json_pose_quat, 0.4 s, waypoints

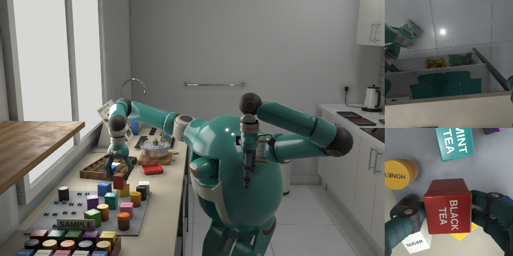R 397 -260 124, 0 0 -100, 63 -78 0, 40, tips 0 -29 145, 12 28 146, -12 28 147. L 267 360 272, -1 0 -100, 76 65 0, 126, tips 0 75 145, 12 -74 147, -12 -74 147. Base. Camera 1205 1229 722, -61 -76 -23, -78 63 0
{"right": {"position": [0.397, -0.260, 0.124], "rotation": [0.002, -0.942, -0.334, 0.001], "gripper": 0.040, "thumb": [0.000, -0.029, 0.145], "index": [0.012, 0.028, 0.146], "middle": [-0.012, 0.028, 0.147]}, "left": {"position": [0.267, 0.360, 0.272], "rotation": [0.003, -0.417, -0.909, 0.001], "gripper": 0.126, "thumb": [0.000, 0.075, 0.145], "index": [0.012, -0.074, 0.147], "middle": [-0.012, -0.074, 0.147]}, "base": [0.000, 0.000, 0.000]}

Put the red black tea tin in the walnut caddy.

{"right": {"position": [0.388, -0.330, 0.147], "rotation": [0.001, -0.944, -0.330, 0.005], "gripper": 0.025, "thumb": [0.000, -0.016, 0.142], "index": [0.012, 0.019, 0.144], "middle": [-0.012, 0.017, 0.144]}, "left": {"position": [0.267, 0.360, 0.273]}}
